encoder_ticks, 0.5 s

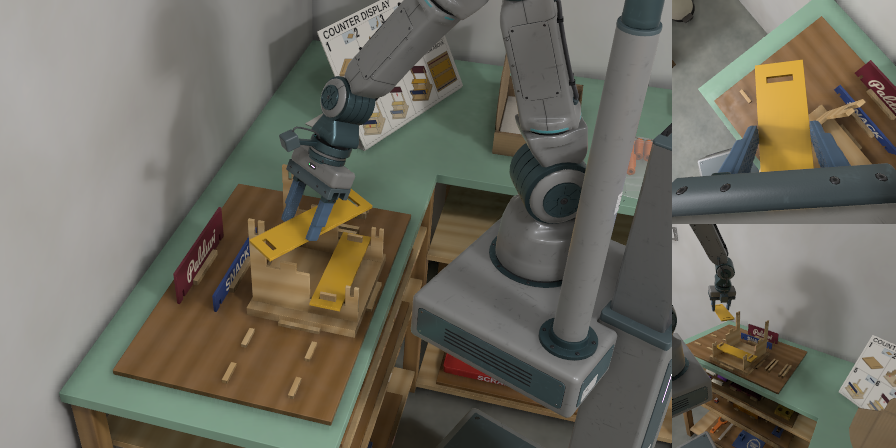R joints -46 10 -19 135 54 29 -97, 375 255 256, 9 43 -90, 98 -20 1, 57. Torso joints 561. Base. Camera -426 1151 1170, 50 -62 -61, -77 -63 1
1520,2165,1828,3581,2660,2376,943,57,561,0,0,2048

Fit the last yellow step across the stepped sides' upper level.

1661,2251,1781,3534,2612,2580,605,47,562,0,0,2048
